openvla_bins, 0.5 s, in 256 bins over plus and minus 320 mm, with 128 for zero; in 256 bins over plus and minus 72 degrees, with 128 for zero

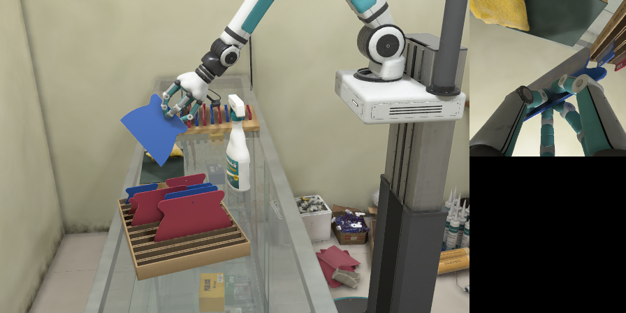R -201 -130 1476, -69 71 15, -31 -11 -94, 1, tips 0 -7 145, 22 -8 145, 6 7 143, -6 7 143, -23 -8 145. Base. Camera 696, -2 -92 -40

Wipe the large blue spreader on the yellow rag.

137 130 184 73 142 143 0 128 128 128 128 128 128 128 128 128 128 128 128 128 128 128 128 128 128
